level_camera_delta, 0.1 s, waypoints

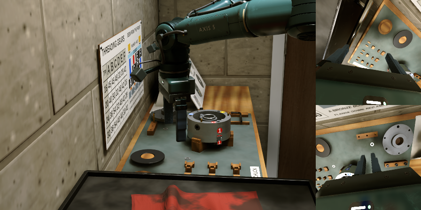R 33 370 1306, -17 99 1, 6 0 100, 17. L 29 339 923, 0 100 0, -20 0 98, 108. Base. Camera 505, -1 30 96, 100 3 0

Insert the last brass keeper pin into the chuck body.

R450514536501500501500 L501500500 B500500500
